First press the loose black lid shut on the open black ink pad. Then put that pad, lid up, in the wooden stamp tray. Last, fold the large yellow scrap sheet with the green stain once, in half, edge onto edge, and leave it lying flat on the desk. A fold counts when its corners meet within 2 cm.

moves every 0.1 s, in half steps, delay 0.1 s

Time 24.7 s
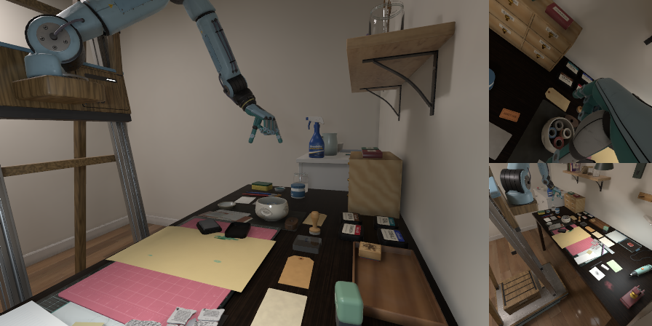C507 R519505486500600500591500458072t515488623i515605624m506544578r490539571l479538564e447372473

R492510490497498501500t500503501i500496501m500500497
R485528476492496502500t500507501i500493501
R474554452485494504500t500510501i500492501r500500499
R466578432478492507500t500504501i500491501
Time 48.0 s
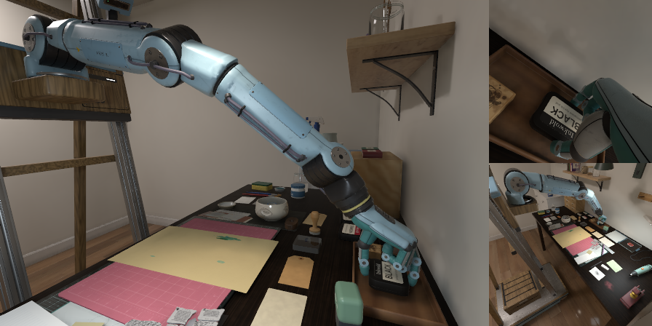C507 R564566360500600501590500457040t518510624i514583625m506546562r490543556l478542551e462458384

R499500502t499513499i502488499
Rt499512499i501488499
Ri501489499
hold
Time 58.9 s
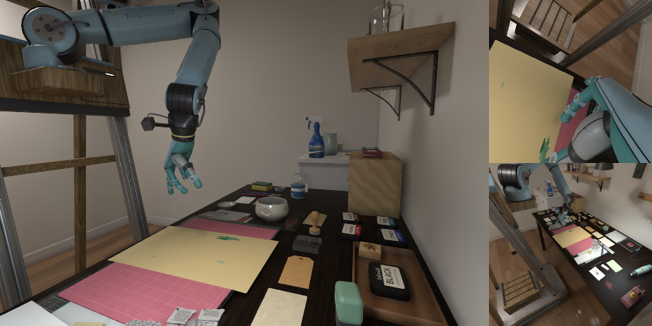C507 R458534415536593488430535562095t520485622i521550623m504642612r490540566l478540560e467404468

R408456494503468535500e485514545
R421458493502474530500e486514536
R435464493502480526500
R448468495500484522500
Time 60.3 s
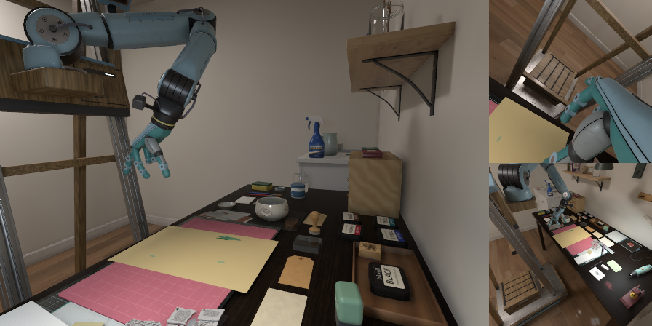C507 R434523414508600497409508540095t520485622i521550623m504642612r490540566l478540560e463406478

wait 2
R500528500502500504500e509532497
R499560502503500509500e517564492
R501598503506500516500
R502620504508498520500
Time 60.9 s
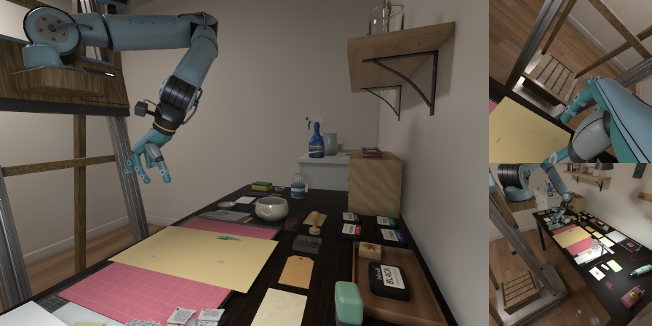C507 R434528414505600498408506540095t520485622i521550623m504642612r490540566l478540560e464410478

R502634504510498521500e524632468
R502638504510498521500e517640463
R501634506510500521500e510638463
R501624506508500520500
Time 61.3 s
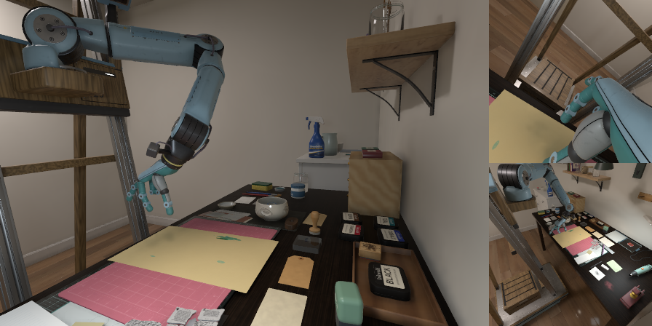C507 R434549415493600503408493539095t520485622i521550623m504642612r490540566l478540560e468429473

R499600504
R498572503504500508500
R483542508
R467520514
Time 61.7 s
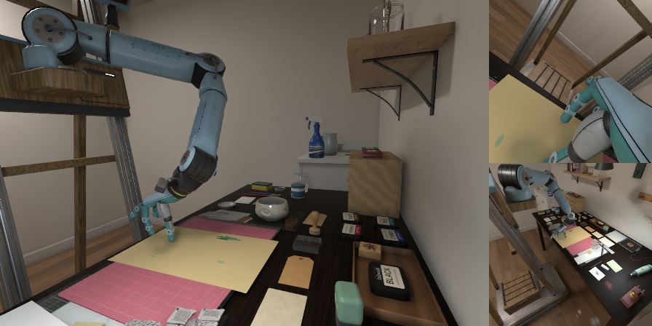C507 R434564415485599506409484539095t520485622i521550623m504642612r490540566l478540560e468446468

R453506519
R447502522
R447500522
R453500519t500502501
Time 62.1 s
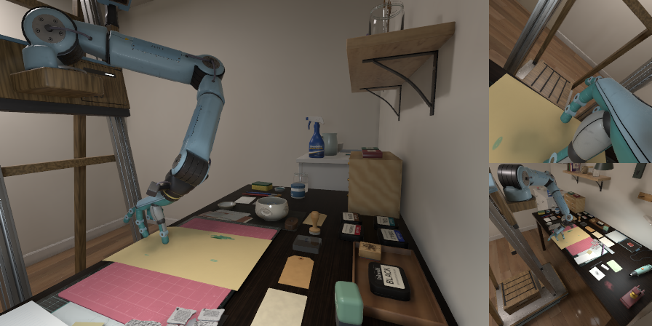C507 R428566418486599506409485539096t520484621i521550623m504642612r490540566l478540560e468447469

R467496514
R480492508
R491490503
hold
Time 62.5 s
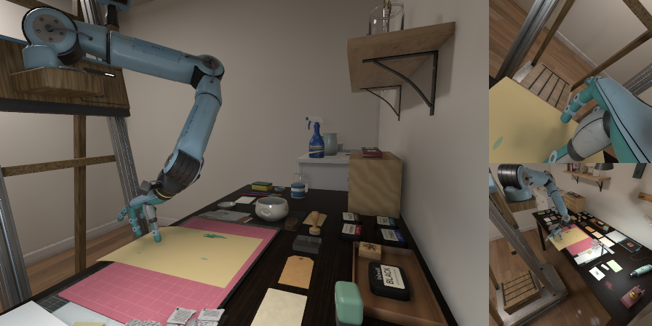C507 R423565420486599506409485539096t520485622i521550623m504642612r490540566l478540560e467447470

hold
hold
hold
R491494503497500493500
R480490508494500484500e494480523
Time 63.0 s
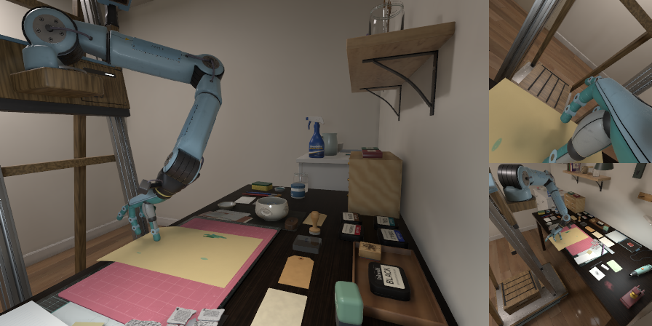C507 R422565420485599506409484538095t520486622i521550623m504642612r490540566l478540560e467446471

R462494518486500467500
R446502524482500452500
R436510527475500443500e478488551
R436514525472500441500e462518571
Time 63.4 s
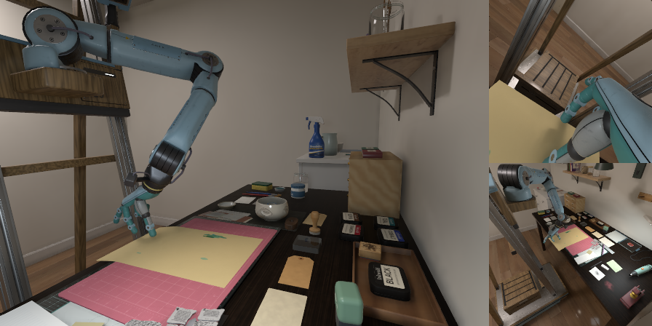C507 R419564422499600501408499539095t520486623i521550623m504642612r490540566l478540560e466443474

R445524518470500440500e435562598
R458538513470500437500
R473548504471498435500
R486556500471498435500
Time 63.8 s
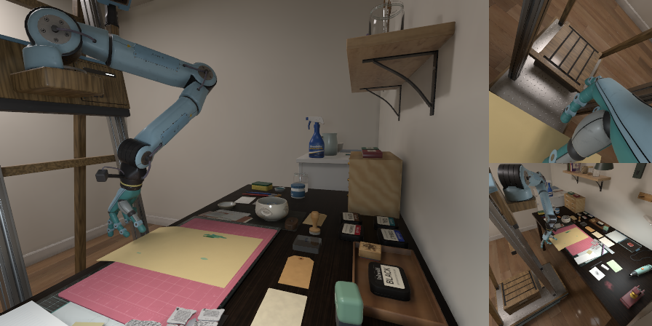C507 R410569426535593485415538537095t520486623i521550623m504642612r490540566l478540560e459449487

R502554494475498440500
R517550489479498448500
R530528487486500464500
R537500484
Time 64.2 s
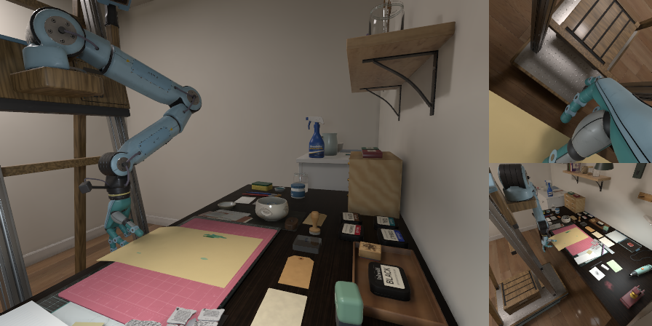C507 R412577425561575474431566529095t520486623i521550623m504642612r490540566l478540560e441466502

R532468488
R520446492
R512432496502500501500
R511426495502500504500
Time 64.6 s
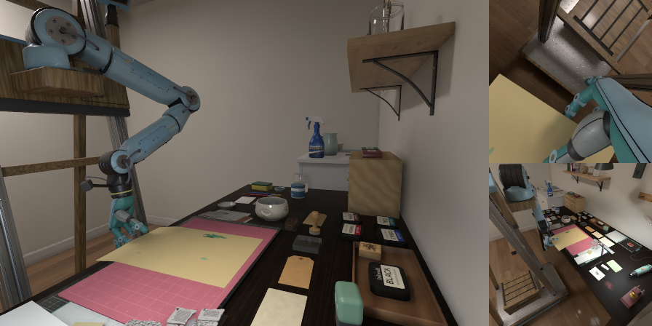C507 R416572423565571472434570527095t520486623i521550623m504642612r490540566l478540560e439466503

R512426493504500505500
R513432492504500508500
R511452495
R507472497
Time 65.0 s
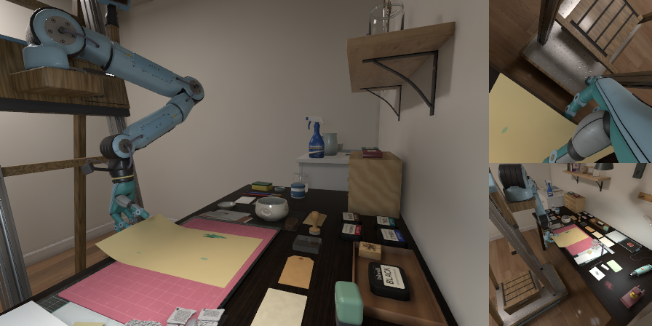C507 R418561422563573474432568528095t520486623i521550623m504642612r490540566l478540560e444457503

hold
hold
hold
Rt500508502i500495497
Rt499518503
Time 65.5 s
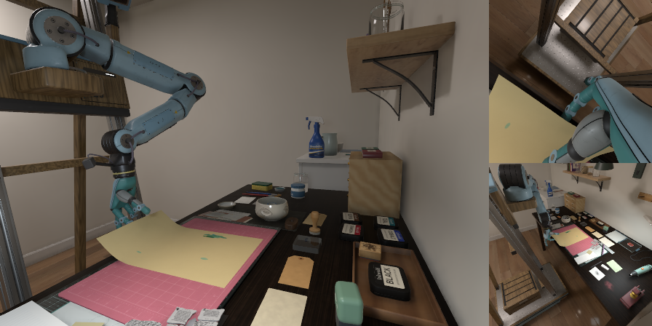C507 R419559422562574474432567529095t520486623i521550623m504642612r490540566l478540560e446454502

Rt498529503i500495496
Rt499536501i500496497
Rt500530499i500497497
Ri499497496
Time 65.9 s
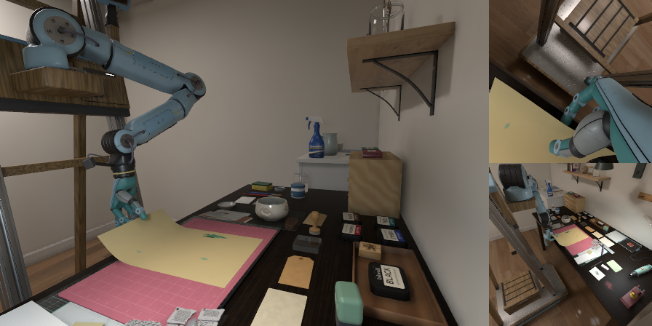C507 R419559422562574474432567529062t519515626i521543618m504642612r490540566l478540560e446454502

Ri499497497
Ri500497496
Ri500496496
hold
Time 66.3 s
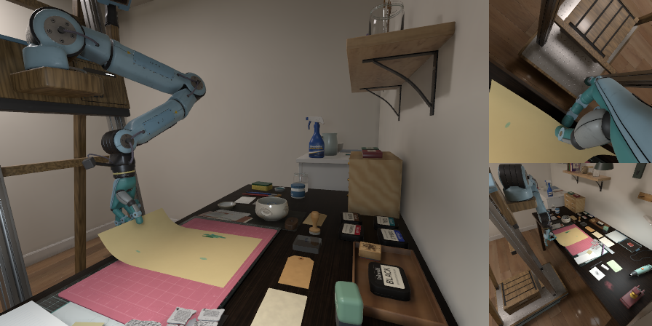C507 R419559422562574474432567529046t519531625i519542615m504642612r490540566l478540560e446454502

hold
hold
hold
hold
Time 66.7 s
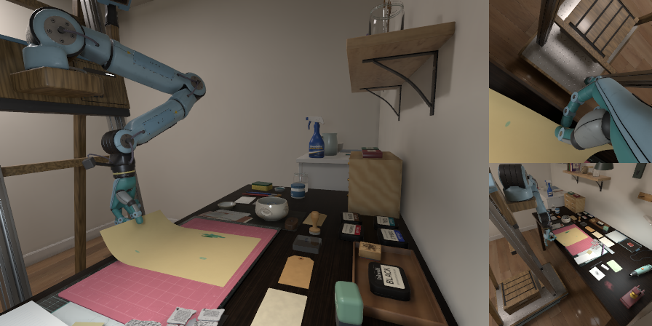C507 R419559422562574474432567529046t519530625i521540614m504642612r490540566l478540560e446454502

R509490497506500513500
R519482493512500529500
R534470489519500547500
R540464483525500560500e619350353
R539458481527500564500e612342335
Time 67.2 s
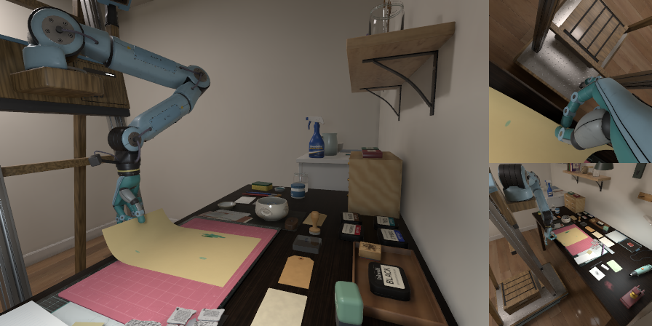C507 R421558422553582478424557532046t519530625i521540614m504642612r490540566l478540560e453446496

R540456476526500563500e584368352
R537456477526498563500e553410388
R536456478525498564500e529458428
R536458478527498568500e519498453
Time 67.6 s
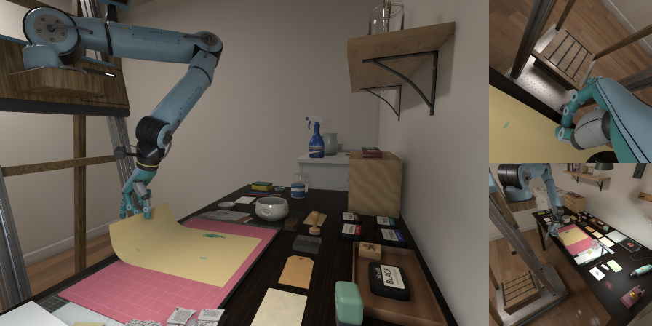C507 R425553420526596490412528538046t519530625i521540614m504642612r490540566l478540560e468425474

R536458478527498571500e515530462
R539460478527498571500e515552459
R543460476527500571500e516566451
R549464473526500573500
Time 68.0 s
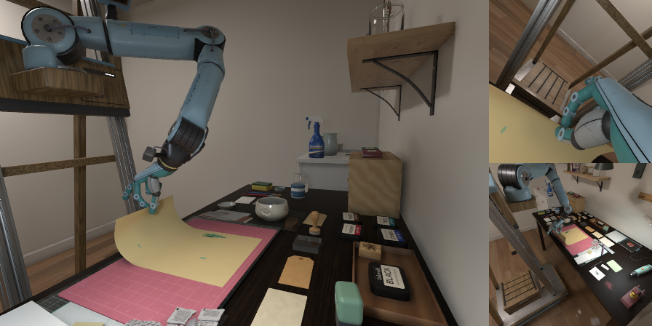C507 R429547418492600505408490538046t519530625i521540614m504642612r490540566l478540560e470426467

R557468473528500574500
R575486466528500569500
R600506458527500564500
R617528450522500553500
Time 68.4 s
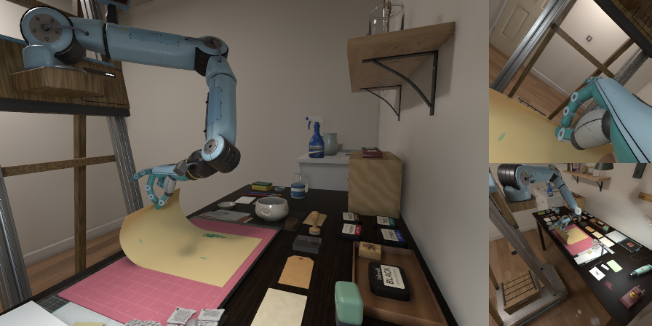C507 R438541414451585520422447533046t519530625i521540614m504642612r490540566l478540560e473438456

R629556447513500530500
R629578447503500507500
R616580452491500477500
R595566462484502458500
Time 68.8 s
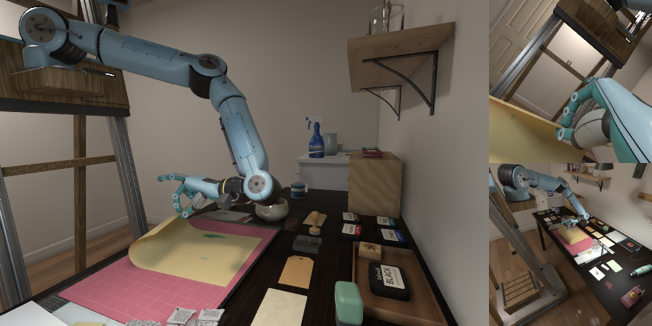C507 R456547406434570527435429527046t519530625i521540614m504642612r490540566l478540560e472458435

R569544476482502452500
R547526483484502456500
R527512492488500471500
hold
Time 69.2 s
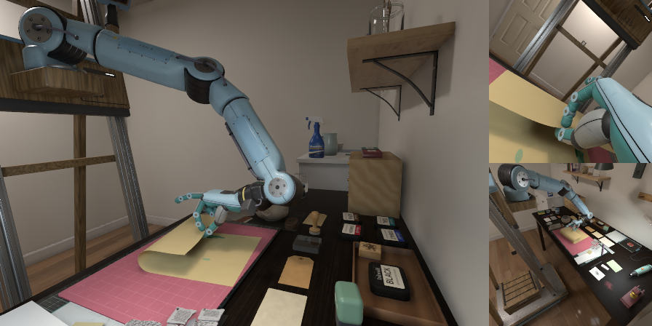C507 R470556400450584520422446533046t519530625i521540613m504642612r490540566l478540560e472459430

hold
R500500500
hold
hold
R516500494497496486500
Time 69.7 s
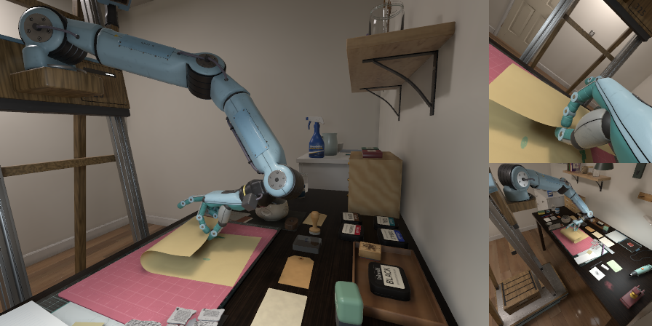C507 R472557399456588518419453534046t519530625i521540613m504642612r490540566l478540560e472457431

R538500487492492473500
R562498479486488457500
R574498475481486449500
R569502476480488446500
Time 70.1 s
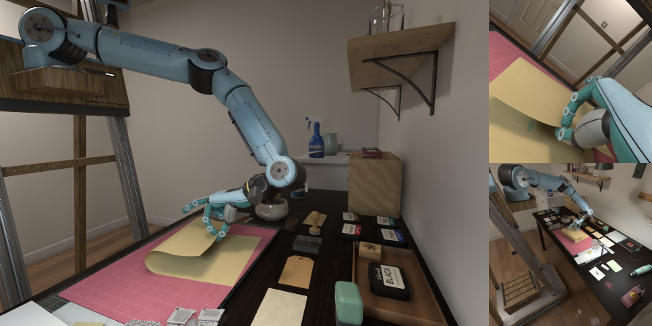C507 R478558397469594512412466533046t519530625i520540613m504642612r490540566l478540560e473453433

R554504480480492446500
R535506487483496450500
R522508493484498456500e504440541
R509510497485498461500e503448535
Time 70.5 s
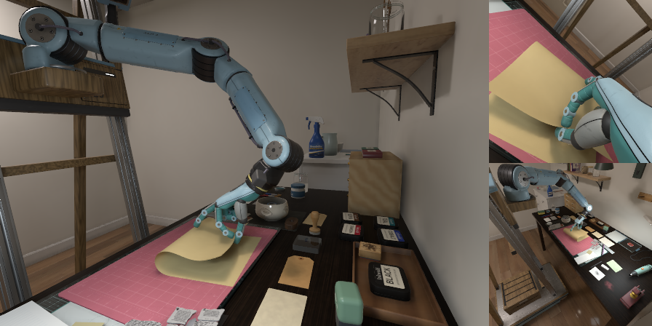C507 R488559394496600502405496531046t519530625i520540613m504642612r490540566l478540560e475444439

R504512498489500466500
R500516500490500472500
R497516501492500476500
hold
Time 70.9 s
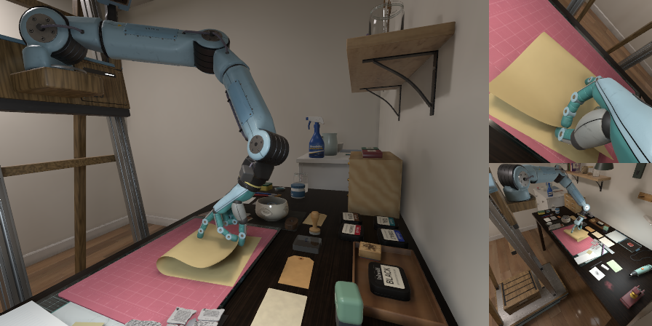C507 R490561393514599496406515530046t519530626i520540613m504642612r490540566l478540560e475437444

R497504501497500491500
hold
hold
hold
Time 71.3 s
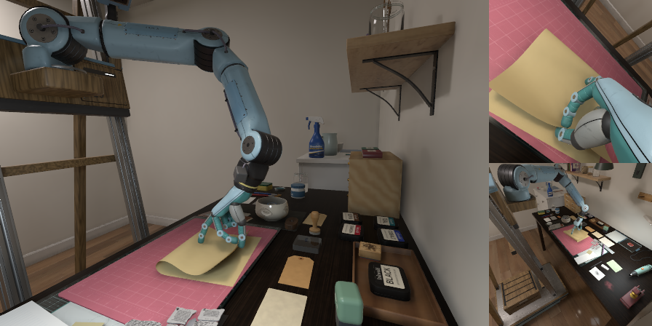C507 R490563393520598494407521530046t519530626i520540613m504642612r490540566l478540560e475435445

Rt496496499i498495495
Rt496481499
Rt497466499i499495495
Rt501468499i500497495
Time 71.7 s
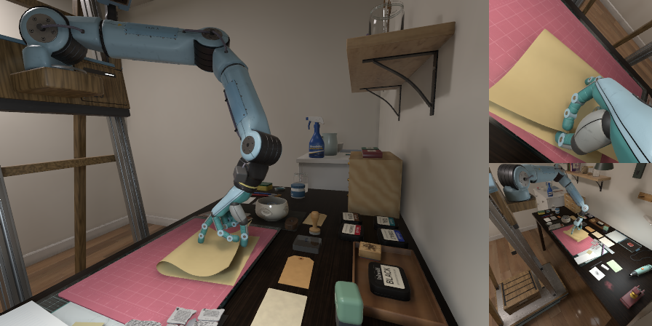C507 R490563393520598494407521530050t516524625i519536609m504642612r490540566l478540560e475435445

Rt502474497
Rt501479494i501499496
Rt500484494i501499496
Rt499490496i500499496
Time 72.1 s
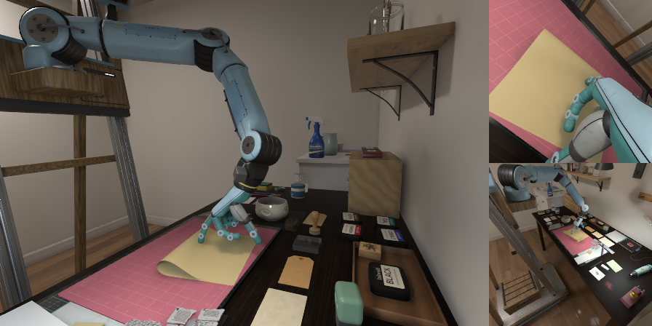C507 R490563393520598494407521530089t517483621i519533603m504642612r490540566l478540560e475435445

Ri500499495
Ri500499495
Ri500499496
Ri500499496
Ri500500497
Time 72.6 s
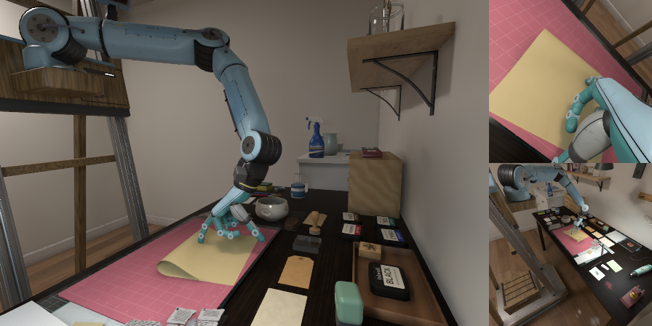C507 R490563393520598494407521530095t516477619i519531595m504642612r490540566l478540560e475435445

hold
Ri500500499
R499500502499500497500
R499504502497500493500
R501514503
R500522500499500494500
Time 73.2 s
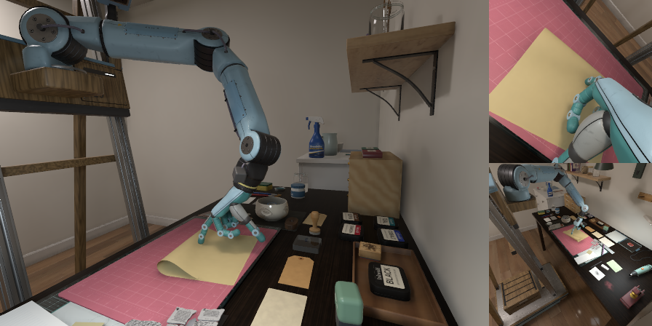C507 R490563393521597493407522529095t516477619i519531593m504642612r490540566l478540560e475435446

R499520502
R500506500
R500474500501498506500
R497448501502492511500m500498502
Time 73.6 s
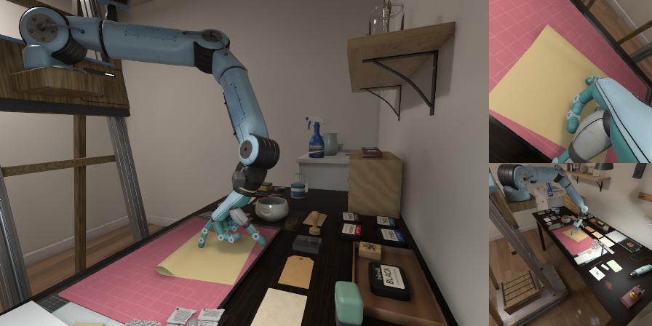C507 R490565393522597493407523529096t516477618i519531593m504643611r490540566l478540560e475436445

R485440504501472513500m500499501
R469450511499448512500
R455470513498430511500m500501499
R450482515496420509500
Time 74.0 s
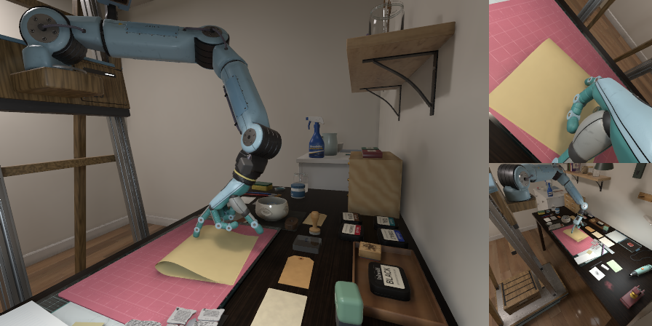C507 R488558394517599497403517514095t516477618i519531593m504642612r490540566l478540560e475432449

R447490515494418508500
R448492516496416507500
R447494518496418507500
R448496516496418507500
